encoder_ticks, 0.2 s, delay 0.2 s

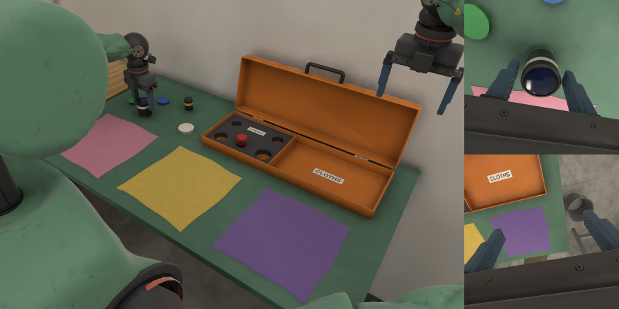R joints 115 52 -97 105 -72 98 -126, 732 -265 340, 0 0 -100, 0 -100 0, 110. L joints 94 74 -101 102 90 -83 28, 720 550 46, 0 0 -100, -1 -100 0, 61. Torso joints 546. Camera -16 -333 714, 64 44 -63, 57 -82 1
3358,2634,949,3242,1231,3169,613,110,3117,2885,904,3207,3067,1106,2365,61,546

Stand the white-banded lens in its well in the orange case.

3358,2634,949,3242,1231,3169,613,110,3116,2885,904,3207,3069,1106,2364,54,546
